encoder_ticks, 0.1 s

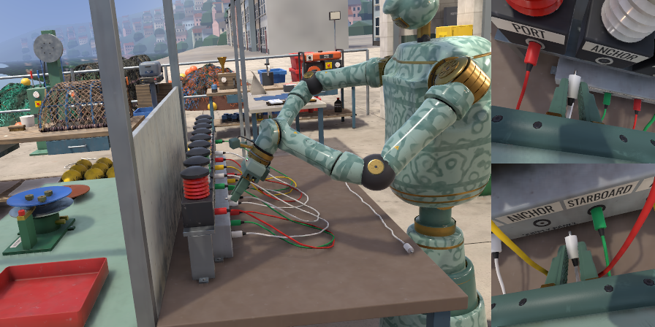R joints 90 40 -125 84 -146 40 -110, 603 -278 63, 58 1 -82, 1 -100 -1, 16. L joints 50 13 -35 82 48 -101 64, 641 153 173, 58 -1 -82, 1 -100 1, 16. Torso joints 388. Base. Camera 645 1420 593, -3 -97 -25, -100 5 -7
3076,2498,623,3006,386,2499,798,16,2622,2198,1649,2985,2597,903,2773,16,388,0,0,2048

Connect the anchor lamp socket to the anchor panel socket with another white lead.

3075,2494,624,3004,386,2501,799,0,2623,2195,1648,2982,2595,904,2774,0,388,0,0,2048
